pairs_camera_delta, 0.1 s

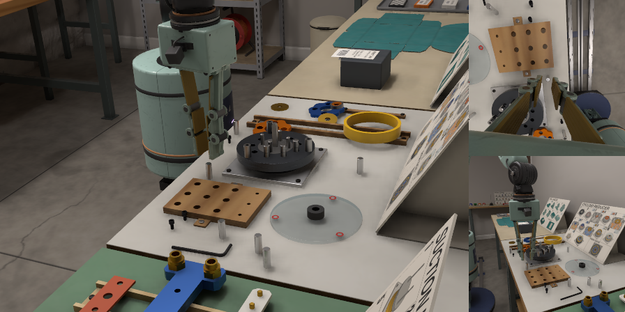R -52 -24 1245, 7 90 44, -78 -22 58, 27. Base. Camera 1413, -6 -90 -43

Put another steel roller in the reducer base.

position x=-2 y=+7 z=+3 rotation rx=+0.0 ry=+0.4 rz=+1.0 | base forward=+0 left=+0 turn_left=+0.0
